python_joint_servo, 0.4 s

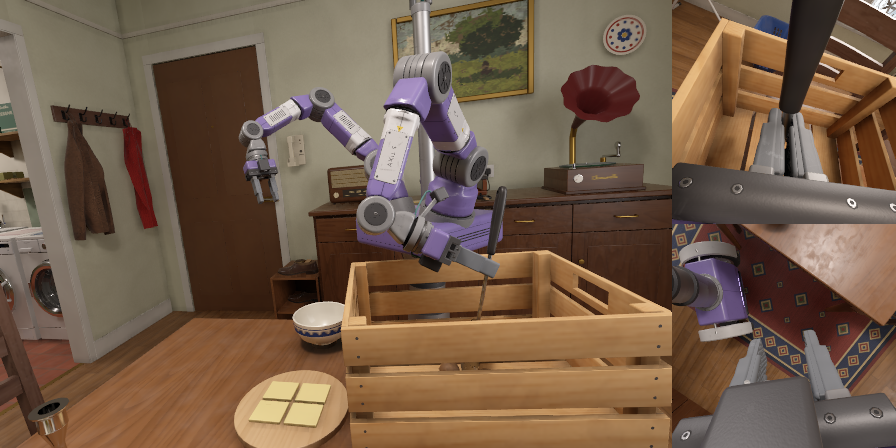R joints 36 21 31 99 -10 64 -92, 440 -234 333, 0 37 -93, 100 0 0, 40. L joints 8 45 -16 105 -58 81 -8, 294 435 211, -64 60 -47, 62 77 15, 8. Torso joints 264. Camera 826 800 418, -51 -84 -17, -84 53 -9
right.servo_j([0.622, 0.369, 0.534, 1.719, -0.172, 1.111, -1.607])
right.gripper.move(0.040)
left.servo_j([0.134, 0.779, -0.272, 1.840, -1.011, 1.416, -0.147])
left.gripper.move(0.008)
torso.move(0.264)

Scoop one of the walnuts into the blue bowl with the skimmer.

left.servo_j([0.122, 0.809, -0.260, 1.800, -0.990, 1.435, -0.150])
left.gripper.move(0.000)
